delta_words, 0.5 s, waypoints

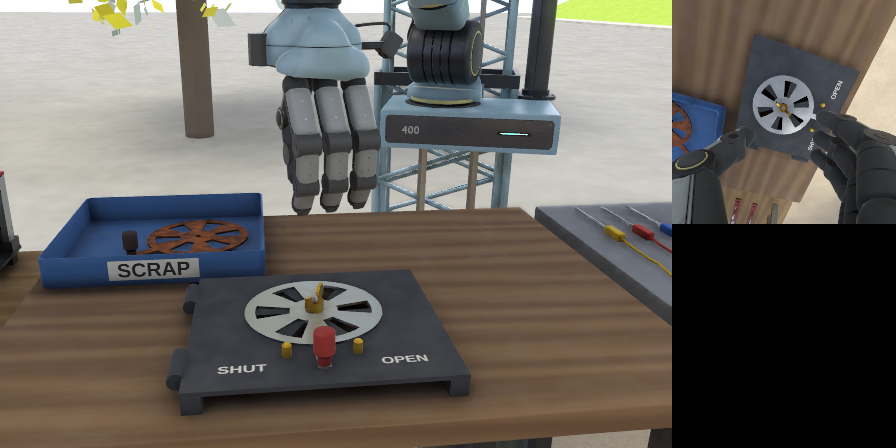R -24 184 676, 0 100 0, 37 0 -93, 79, tips 0 -53 176, 30 50 178, 0 50 178, -30 50 178. Base. Camera 372, 0 33 94, 100 0 0

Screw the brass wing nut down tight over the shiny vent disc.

done
